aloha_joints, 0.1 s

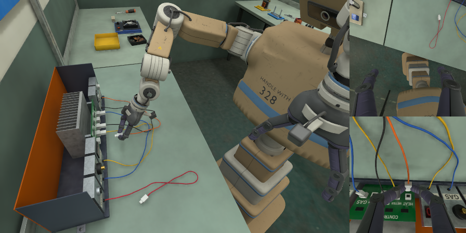R joints 112 33 -123 92 -62 -16 79, 554 -337 75, 49 -19 -85, 35 94 -1, 8, tips 0 -12 145, 0 13 146. L joints 157 -9 -140 68 -71 80 -120, 390 126 353, 0 0 -100, 0 -100 0, 126, tips 0 75 146, 0 -74 147. Torso joints 425. Base. Camera 672 146 646, -43 -55 -71, -81 59 4
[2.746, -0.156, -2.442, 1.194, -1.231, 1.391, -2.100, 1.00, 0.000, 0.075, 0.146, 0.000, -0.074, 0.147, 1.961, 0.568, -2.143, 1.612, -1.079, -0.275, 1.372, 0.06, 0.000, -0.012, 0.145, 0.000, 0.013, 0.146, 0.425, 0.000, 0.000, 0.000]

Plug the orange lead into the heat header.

[2.746, -0.155, -2.442, 1.196, -1.232, 1.391, -2.100, 1.00, 0.000, 0.075, 0.146, 0.000, -0.074, 0.147, 1.930, 0.554, -2.145, 1.527, -1.033, -0.263, 1.303, 0.00, 0.000, 0.016, 0.129, 0.000, -0.027, 0.119, 0.425, 0.000, 0.000, 0.000]
